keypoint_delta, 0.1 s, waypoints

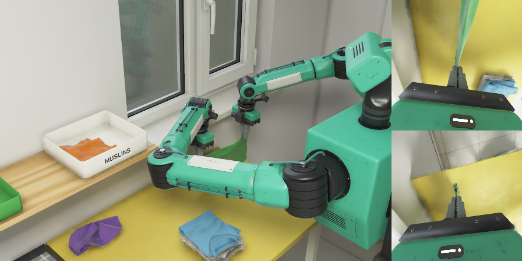R 192 964 1667, 0 100 0, 67 0 -74, 2. L 7 966 1501, -1 100 0, 66 1 -75, 2. Base. Camera 1907, 0 49 87, 100 0 0

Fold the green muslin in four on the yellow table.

R513516484486497516492501510 L515517485485500515491498508 B500500500
